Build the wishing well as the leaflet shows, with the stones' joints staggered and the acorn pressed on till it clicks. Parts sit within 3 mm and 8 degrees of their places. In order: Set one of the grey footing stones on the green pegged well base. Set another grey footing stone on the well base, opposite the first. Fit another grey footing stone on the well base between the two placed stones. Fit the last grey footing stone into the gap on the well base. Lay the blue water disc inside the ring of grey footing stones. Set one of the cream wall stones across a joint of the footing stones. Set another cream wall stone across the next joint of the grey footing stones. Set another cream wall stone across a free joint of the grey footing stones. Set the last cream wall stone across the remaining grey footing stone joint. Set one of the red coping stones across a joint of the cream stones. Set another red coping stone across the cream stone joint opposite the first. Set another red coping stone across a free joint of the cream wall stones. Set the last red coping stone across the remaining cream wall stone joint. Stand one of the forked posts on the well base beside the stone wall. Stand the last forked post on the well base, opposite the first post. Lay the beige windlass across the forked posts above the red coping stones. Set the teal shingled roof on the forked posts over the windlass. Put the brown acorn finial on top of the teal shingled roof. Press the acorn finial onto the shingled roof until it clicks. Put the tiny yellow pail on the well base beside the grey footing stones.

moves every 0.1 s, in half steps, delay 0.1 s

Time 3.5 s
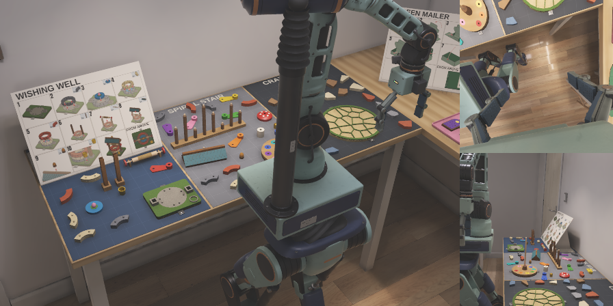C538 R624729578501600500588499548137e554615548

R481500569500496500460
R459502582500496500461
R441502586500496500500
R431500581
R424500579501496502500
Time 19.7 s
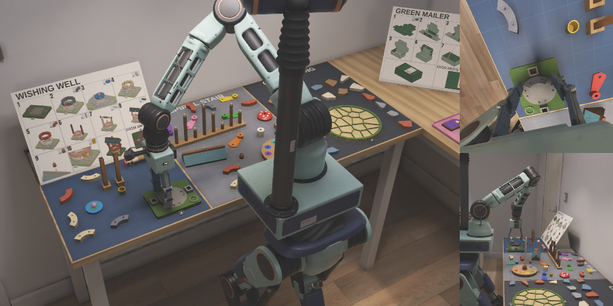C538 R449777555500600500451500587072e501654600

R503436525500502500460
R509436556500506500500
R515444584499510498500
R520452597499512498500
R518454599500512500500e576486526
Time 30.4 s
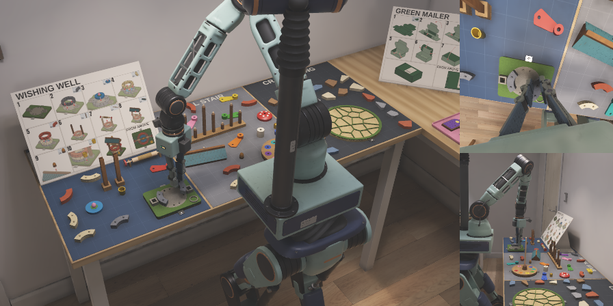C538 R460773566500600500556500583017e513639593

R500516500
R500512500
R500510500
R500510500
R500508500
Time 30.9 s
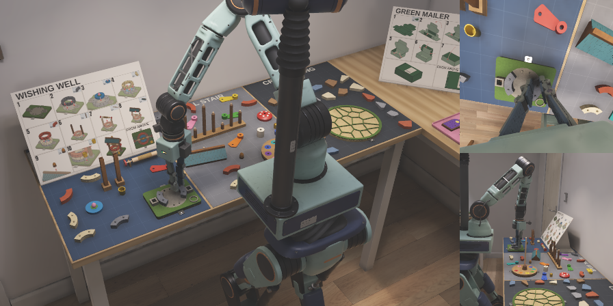C538 R460778566500600500555500584017e510641593

hold
hold
R500502500500500500510
R500502500500500500507
hold
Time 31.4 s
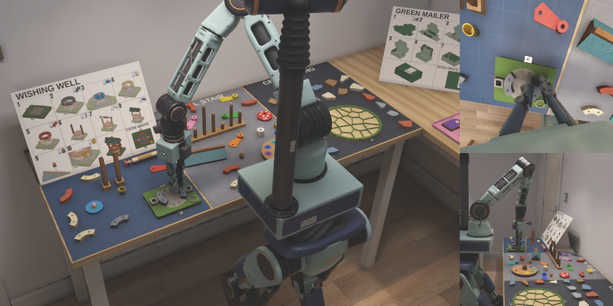C538 R460779566500600500555500584018e509641594

hold
hold
hold
R500488500
R501472502e520488500
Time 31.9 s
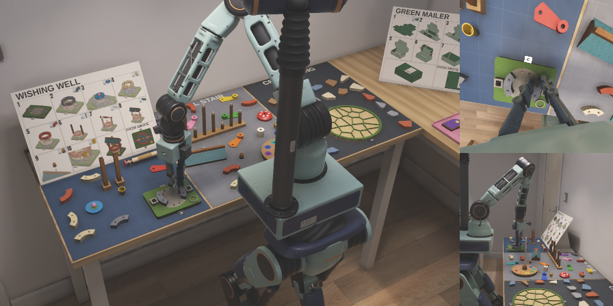C538 R460779566500600500555500584024e509642594

R498450511500496500500e538480504
R493434525500488500509e550478508
R485436551500476500500e553490521
R481450571499466498500e546508536
R477458584499462498500e541518542
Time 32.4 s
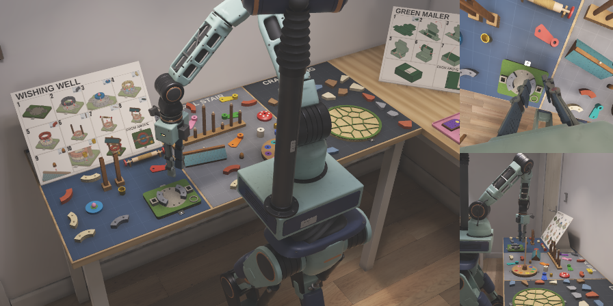C538 R458764574499600500544500590033e519637595

R479462585500462500500e535522541
R479460585500462500500e531522539
R477460584500462500500e525524537
R479462583500462500500e518524531
R477462584502460499500e514526529
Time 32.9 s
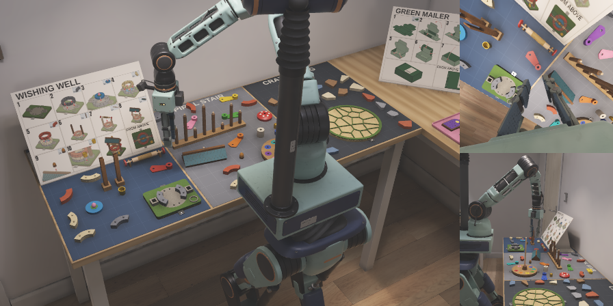C538 R452753597500600499510501600033e529643606

R478462581503462500500e510526527
R477460584501462502500
R477460584500462500500
R479462583502462499500
R479464583502462499500
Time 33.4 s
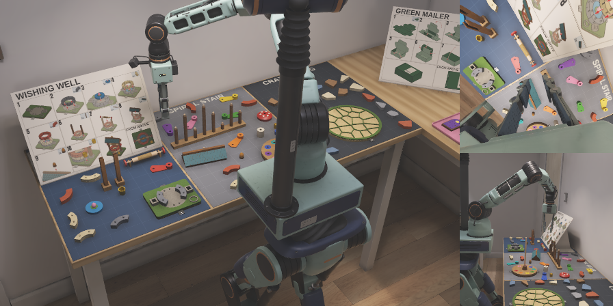C538 R446742620500600499474501596033e531650614

R481466581501462502500e485534521
R478476581501462502500e481540521
R476490582501462502500
R476510582502460499500
R479526583502460499500
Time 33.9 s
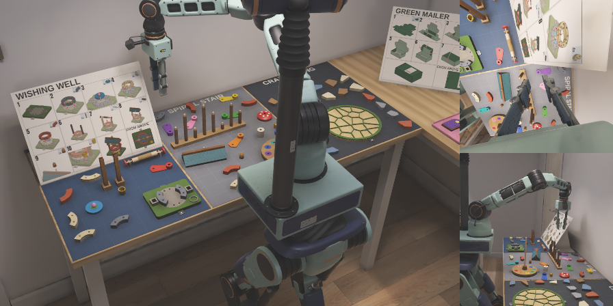C538 R441736642500600499441501581033e526660619

R477536584501462502500
R478544581501464502500
R479558575503464500500
R481574566503468500500
R488588541503480500500e479564508
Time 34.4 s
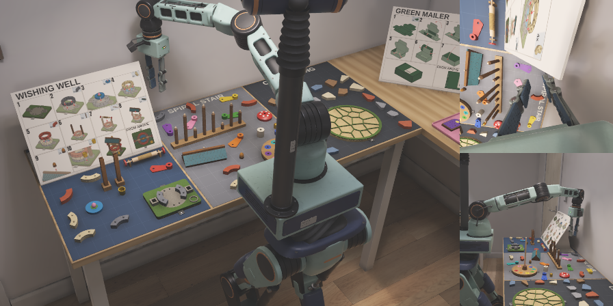C538 R435748664500600499417501556033e513676622

R494596519
R496586505
R498570501
R500548500501500502500
R500528500
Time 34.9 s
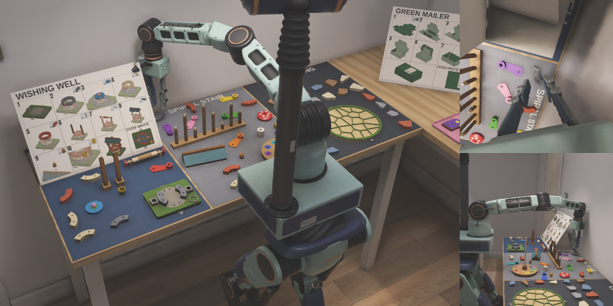C538 R434770668501600500414501551033e509690624

R499514498
R499504498
hold
hold
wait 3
R500510500500498500500
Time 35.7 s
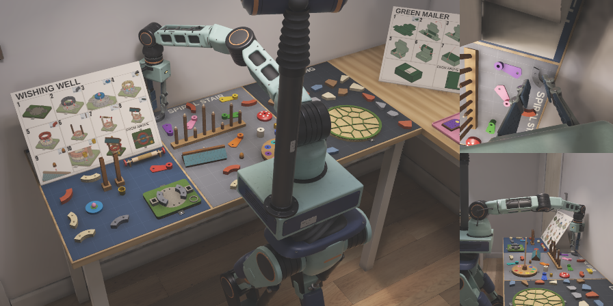C538 R434772668500600500414500551033e510691624

R500522500
R501534502500498500500
R501538502500498500500
R500532500500498500500
R500520500500500500467
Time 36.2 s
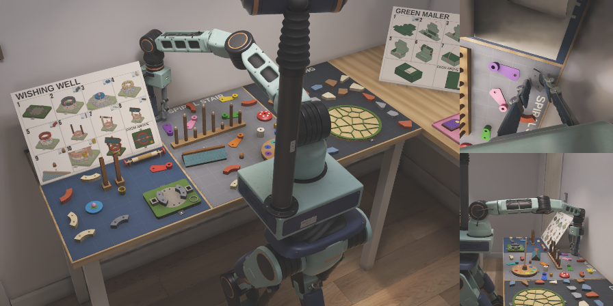C538 R435780668500600500413500549033e509694625

R500508500
R500504500
hold
hold
hold
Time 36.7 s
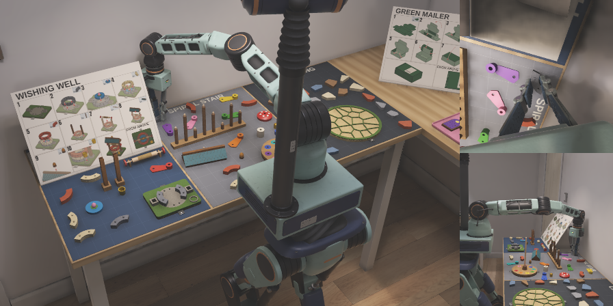C538 R435782668500600500413500549020e509696625

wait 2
R500490500
R500474500
R500448500e507478500
R500424500e506470498
R501406502
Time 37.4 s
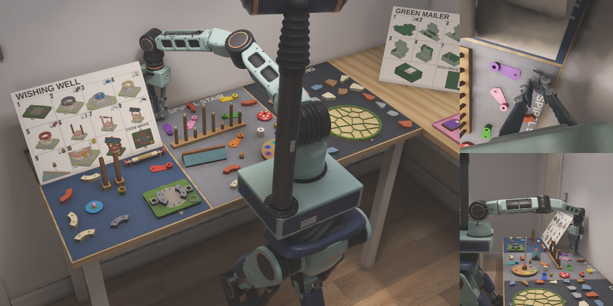C538 R434776668500600500413500550020e510693625

R500394500
R499390496
R502392493
R504394485
R507396475500504500500e508454487
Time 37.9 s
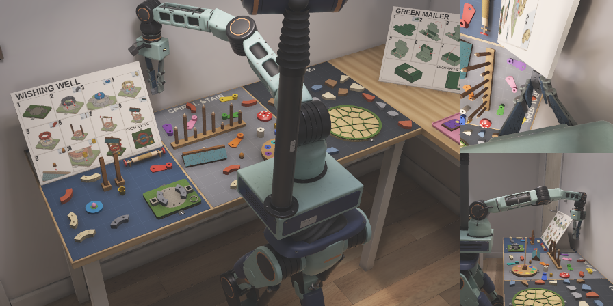C538 R435748667500600500413500549020e509680622

R508398467500506500500
R510406460500506500500
R514434435499508498500
R521466410499512498500
R522500399497514500500e567456500
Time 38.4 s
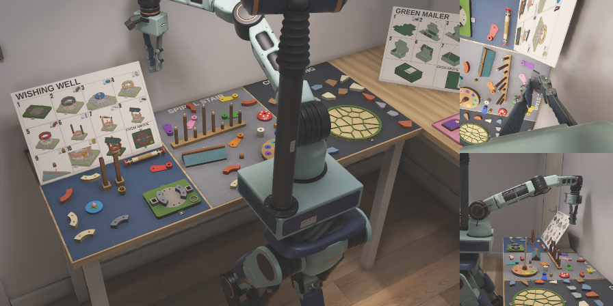C538 R437723656500600501416499554020e515665618

R524522398497514500500e557466500
R524538401497514500500e548472497
R522544402497512500500e538476494
R522546405498512501500e528478494
R522546405498514501500e521480492
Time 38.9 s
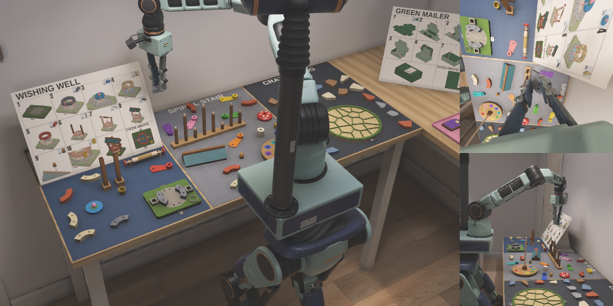C538 R443729629500600501423500564020e530654616

R520546403497514500500
R520546406497512500500
R520548403498512501500
R522546402500514500500e494482485
R523544403499514498500e487486485
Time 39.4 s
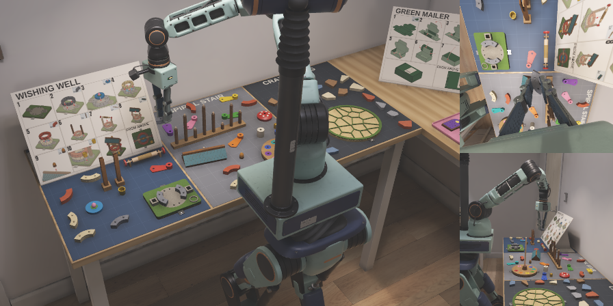C538 R449742603499600500432499573020e533648612

R520544406497512500500e481486481
R520546403498512501500e475486479
R522546405500512500500e468488477
R522546405498514501500e461490474
R522544405498514501500e456490470
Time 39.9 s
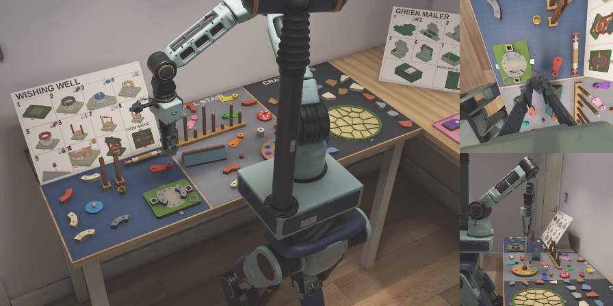C538 R454754576500600501441499581020e526644606

R523544406499512498500
R520546413499512498500
R513546436498510501500
R509548458
R505538479498502501500
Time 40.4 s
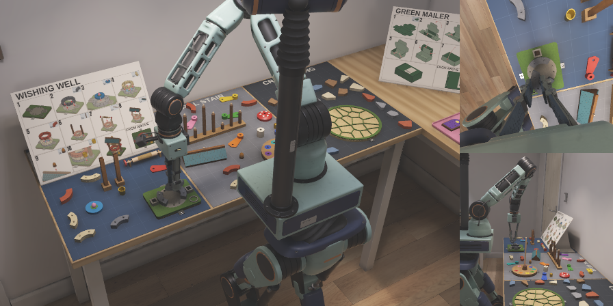C538 R459767553500600500451500587020e512642597

R502526493
R500512500
hold
hold
hold
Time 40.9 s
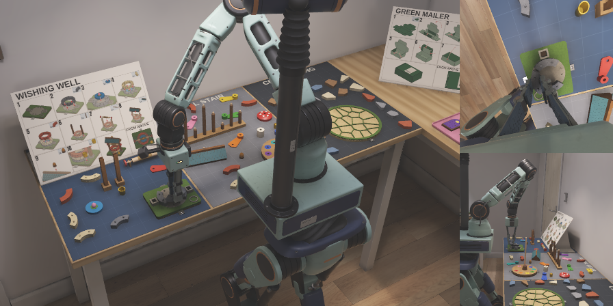C538 R460773551499600500452500588020e507644596

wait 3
R500508500
R500516500
R500518500e489514506
R500516500
R500512500
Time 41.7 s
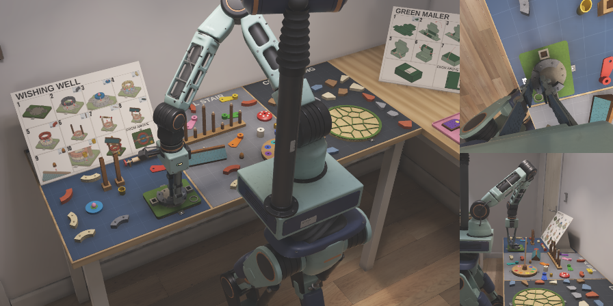C538 R460776551499600500452500588020e505646596

R500510500
R500510500
R500508500
hold
hold
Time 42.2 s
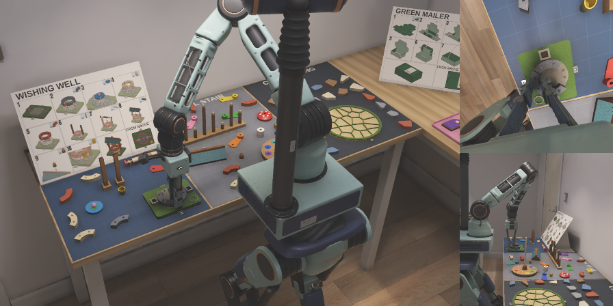C538 R460779551499600500452500588019e503648597

hold
R500500500500500500510
R500500500500500500506
hold
hold
hold
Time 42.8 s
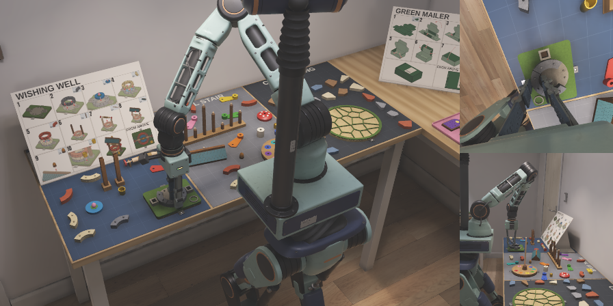C538 R460779551499600500452500588026e503648597

hold
R500488500
R497474500
R488454494500498500500
R471444487500496500508
R443458473499490498500e478512494
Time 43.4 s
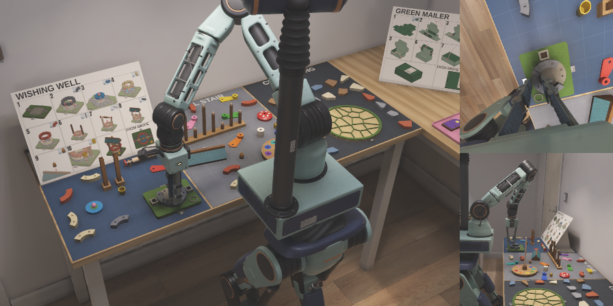C538 R459773550499600500451500587026e506645596

R414480461500486497500e443538490
R401494454502484499500e426548480
R401496454501484502500
R404496457500484503500
R410498459500484500500
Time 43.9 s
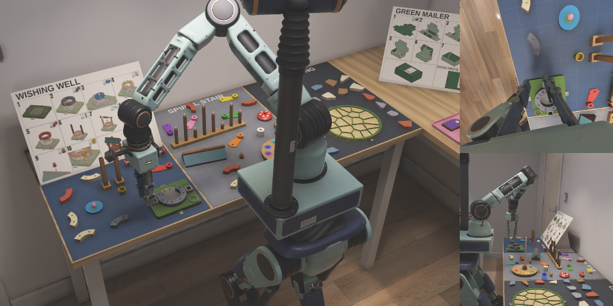C538 R437767541500600500441500581034e493653592

R429514468500488500500
R451528477500492503500
R476530491e477528492
R492522496e488518501
R499512498
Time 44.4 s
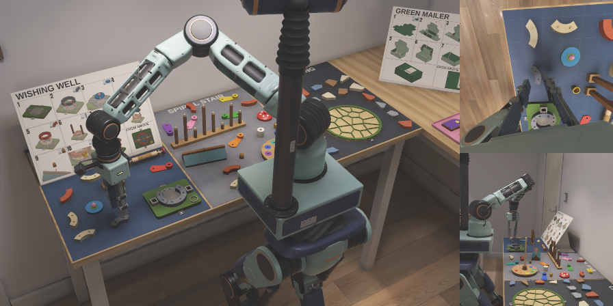C538 R420771533500600500433500575034e480664585

R500504500
hold
hold
hold
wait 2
R498510501
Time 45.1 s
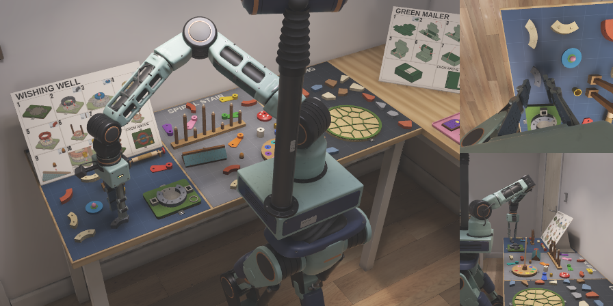C538 R420772533499600500433500575034e480665585

R498522501
R497534500
R497538502
R498532501
R500520500500500500466
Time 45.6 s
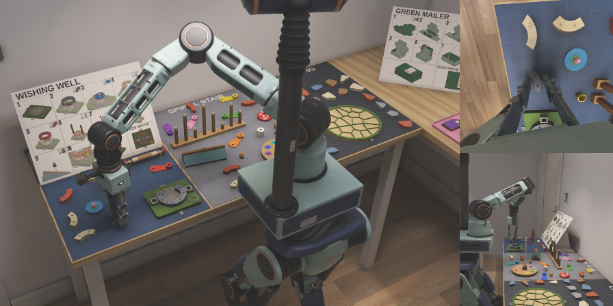C538 R419780533500600500433500575034e478668585

R500508500
R500504500
hold
hold
hold
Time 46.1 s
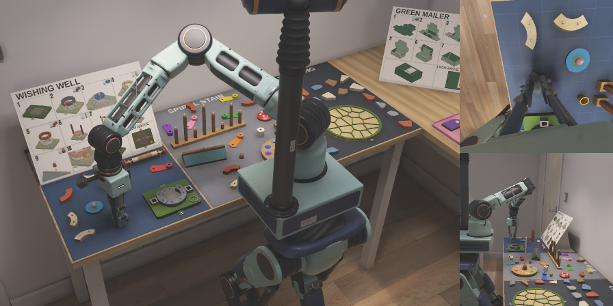C538 R419782533500600500433500575020e477669584

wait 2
R500488500
R501474502
R510450510
R522438523500504500500e537460523
R546452548500510500500e554456540
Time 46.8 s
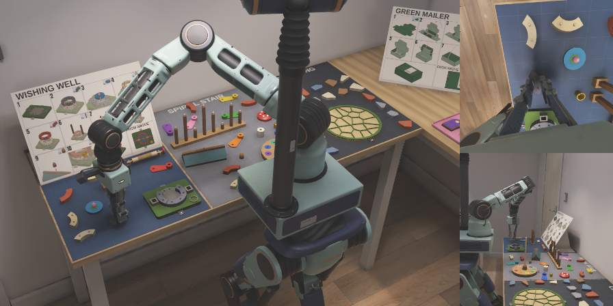C538 R420776534500600500433500575020e479665585

R568476572500514500500e568456552
R578488582499514498500
R578490582500514497500
R578490579500516497500
R573494573502514499500e578468535
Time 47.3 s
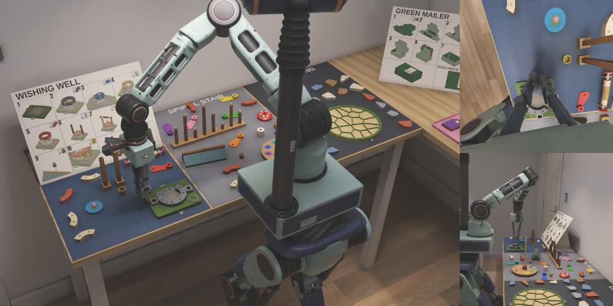C538 R438768552499600500443500582020e498653597

R557508560500510500500e557484530
R539524543499508498500e531498519
R522528523e507506510
R509524508502502499500e494508505
R501514502
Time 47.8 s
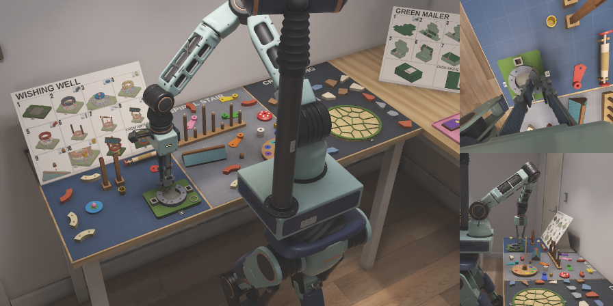C538 R451771566499600499450501587020e511649604

hold
hold
hold
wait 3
R500508500
R500516500
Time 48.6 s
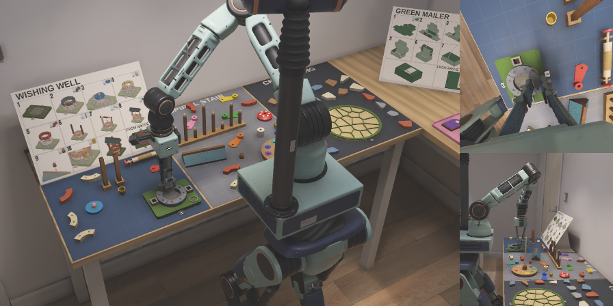C538 R452773566499600500451500587020e510650604

R500516500
R499514498
R500512500
R500510500
R500508500
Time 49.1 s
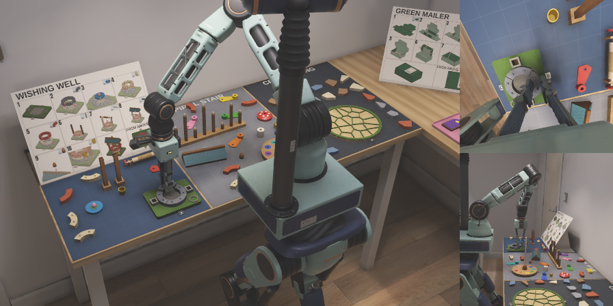C538 R452777566500600500451500587019e508652604

R500506500
R500504500
hold
hold
hold
R500500500500500500510
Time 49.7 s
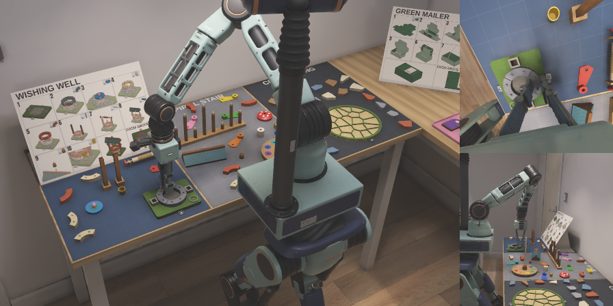C538 R452779566499600500451500587019e507652604

R500500500500500500506
hold
hold
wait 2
R500488500
R497474500
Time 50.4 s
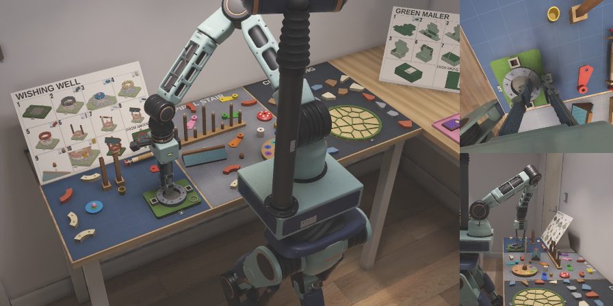C538 R452779566499600500451500587026e507652604

R486454495
R467444489500500500503
R436458477e472510489
R409480468e439536485
R395494463
